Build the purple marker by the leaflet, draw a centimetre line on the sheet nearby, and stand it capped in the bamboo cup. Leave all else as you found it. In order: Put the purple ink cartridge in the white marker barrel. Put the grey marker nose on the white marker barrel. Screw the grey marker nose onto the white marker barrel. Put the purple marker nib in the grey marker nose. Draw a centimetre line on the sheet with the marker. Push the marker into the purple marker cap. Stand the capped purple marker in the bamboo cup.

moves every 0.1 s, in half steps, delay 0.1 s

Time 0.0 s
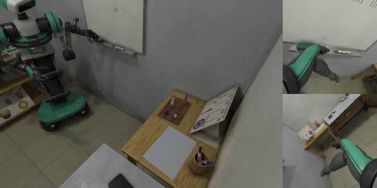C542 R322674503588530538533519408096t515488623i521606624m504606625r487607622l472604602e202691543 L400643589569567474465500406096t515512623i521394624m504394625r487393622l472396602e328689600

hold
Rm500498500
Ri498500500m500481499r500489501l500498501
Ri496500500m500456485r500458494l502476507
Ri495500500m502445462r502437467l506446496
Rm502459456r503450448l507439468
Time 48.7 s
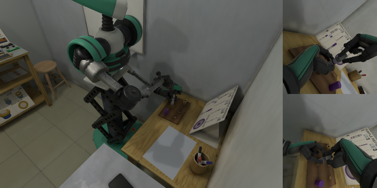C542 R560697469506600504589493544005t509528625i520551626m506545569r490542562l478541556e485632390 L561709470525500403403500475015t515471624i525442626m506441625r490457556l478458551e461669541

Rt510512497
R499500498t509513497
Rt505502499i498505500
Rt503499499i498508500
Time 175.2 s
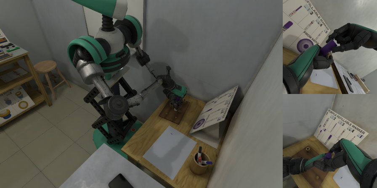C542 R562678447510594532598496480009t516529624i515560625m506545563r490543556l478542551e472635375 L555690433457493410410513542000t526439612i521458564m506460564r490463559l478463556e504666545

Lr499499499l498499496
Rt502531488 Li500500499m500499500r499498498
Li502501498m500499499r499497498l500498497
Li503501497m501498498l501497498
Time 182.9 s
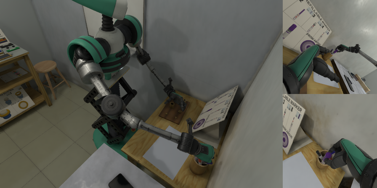C542 R575686350510594531598496481009t518529624i517561626m506545563r490543556l478542551e470628371 L557691438456494410410512543096t515512623i521399626m504394625r488393622l472396602e505665547

R500510500t501522493
R500510500
R498510501
R498512501
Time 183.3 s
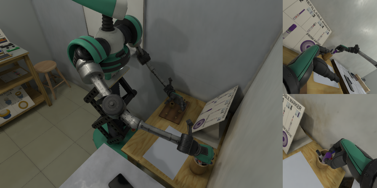C542 R575688350510594531598496481009t518529624i517561626m506545563r490543556l478542551e471629372 L557691438456494410410512543096t515512623i521399626m504394625r488393622l472396602e505665547

R500510500
R500508500
R500508500
R500510500
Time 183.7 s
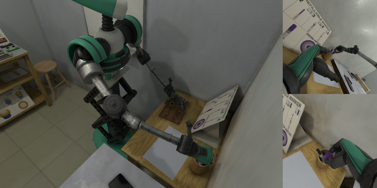C542 R574690350510594531598496481009t518529624i517561626m506545563r490543556l478542551e472630372 L557691438456494410410512543096t515512623i521399626m504394625r488393622l472396602e505665547

R500498500
hold
hold
hold
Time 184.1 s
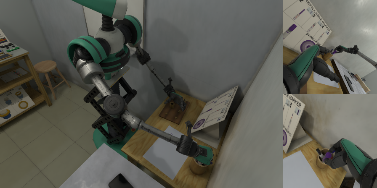C542 R574690350510594531598496481009t518529624i517561626m506545563r490543556l478542551e472630373 L557691438456494410410512543096t515512623i521399626m504394625r488393622l472396602e505665547

hold
hold
Rt501519494i502481493
R500498500t500509498i500491498
Rt500499500i499500500
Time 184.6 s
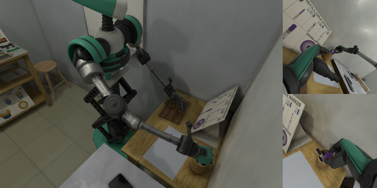C542 R575690350510594531598496481009t518529624i518562626m506545563r490543556l478542551e472630372 L557691438456494410410512543096t515512623i521399626m504394625r488393622l472396602e505665547

Ri500501500
R498498501t500499500i500501500
R500494500t500498500i500502500
R500476500t500496500i500503500
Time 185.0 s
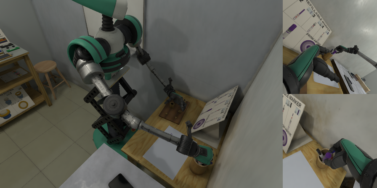C542 R574690350510594531598496481013t517526625i517564626m506545563r490543556l478542551e471630372 L557691438456494410410512543096t515512623i521399626m504394625r488393622l472396602e505665547

R498452501t499492499i500510499m500499505r500500503l500498504
R488428511t498492499i499511499m500499506r500499504l500499503
R477416523t498495500m500500506r500498507l501498506
R462416536i499503500m500500506r500499504l500500503
